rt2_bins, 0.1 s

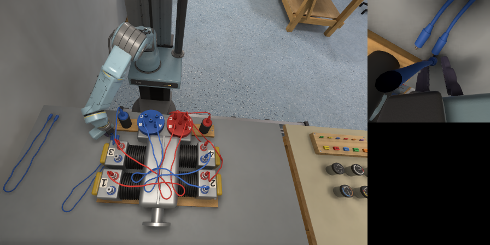R 534 -129 34, -4 8 -100, 73 -68 -9, 21. Base. Camera 900 172 883, -47 7 -88, -3 99 10

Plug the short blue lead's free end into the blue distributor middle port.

0 128 128 127 128 128 128 181 128 128 128
